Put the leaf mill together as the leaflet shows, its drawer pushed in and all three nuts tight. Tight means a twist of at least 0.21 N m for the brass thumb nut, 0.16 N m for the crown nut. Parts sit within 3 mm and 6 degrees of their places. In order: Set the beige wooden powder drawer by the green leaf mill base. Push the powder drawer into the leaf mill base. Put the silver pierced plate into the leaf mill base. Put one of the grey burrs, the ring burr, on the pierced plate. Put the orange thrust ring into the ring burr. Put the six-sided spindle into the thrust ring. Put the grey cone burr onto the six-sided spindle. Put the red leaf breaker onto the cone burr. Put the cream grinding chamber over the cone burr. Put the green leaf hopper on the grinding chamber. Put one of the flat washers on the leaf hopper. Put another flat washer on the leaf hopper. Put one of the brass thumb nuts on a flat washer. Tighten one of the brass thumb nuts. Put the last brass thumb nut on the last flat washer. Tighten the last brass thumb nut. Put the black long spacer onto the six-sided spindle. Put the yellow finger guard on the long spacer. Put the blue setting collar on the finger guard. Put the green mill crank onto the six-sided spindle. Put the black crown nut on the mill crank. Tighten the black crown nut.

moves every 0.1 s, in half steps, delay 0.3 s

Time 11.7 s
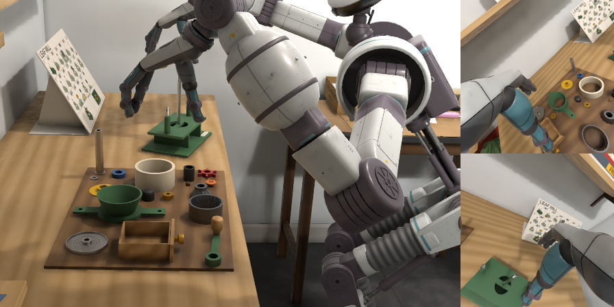C522 R461599694499600499402500522119t521486652i530630654m506630655e534573792 L472594543500600499598500478119t521513652i530370654m506370654e571618501

hold
B500501500
B498504502
B497507503
B495511505
B493516506
B491520508
B490523510
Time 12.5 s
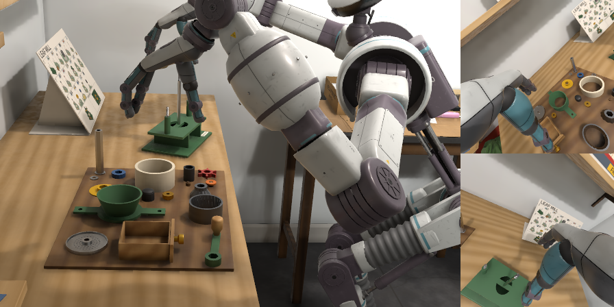C522 R461599692500600499402500522119t521486652i530630654m506630655e534573790 L473594542500600499598500478119t521513652i530370654m506370654e571618499

B488526511
B487529512
B485531513
B484534515
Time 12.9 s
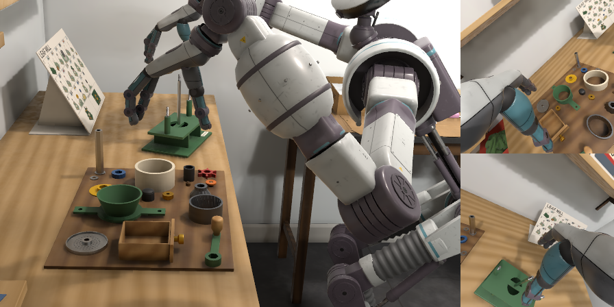C522 R463599678499600499402500519119t521486652i530630654m506630655e532573776 L478594528500600499598500481119t521513652i530370654m506370654e579618487

B483536516
B483538516
B482539517
B482540517
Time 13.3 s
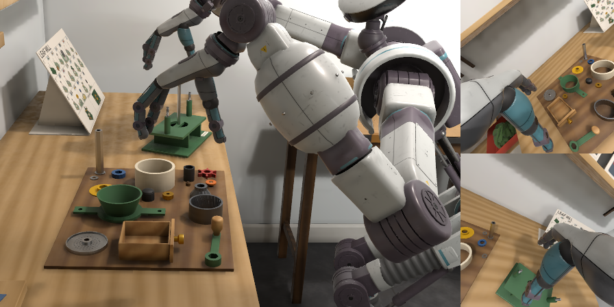C522 R465599661500600499401500516119t521486652i530630654m506630655e531573762 L485594511500600499599500484119t521513652i530370654m506370654e586618475

B481541518
B481542518
B481542518
B481541517
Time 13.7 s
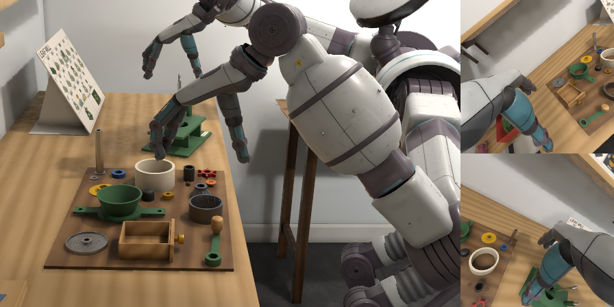C522 R469599635500600499401500511119t521486652i530630654m506630655e530573740 L496594487500600499599500489119t521513652i530370654m506370654e598618455

B481540517
B482539517
B483537516
B484535515
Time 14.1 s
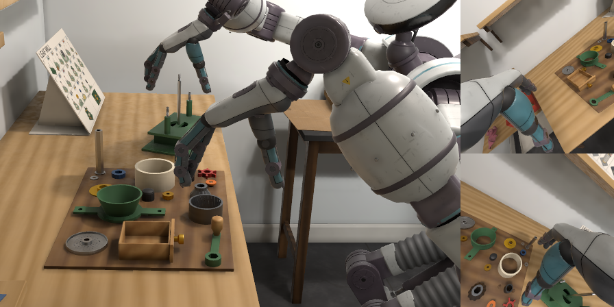C522 R474599608500600499400500506119t521486652i530630654m506630655e531573717 L509594461500600499600500494119t521513652i530370654m506370654e613618436

B485533514
B486531513
B487528512
B489525511
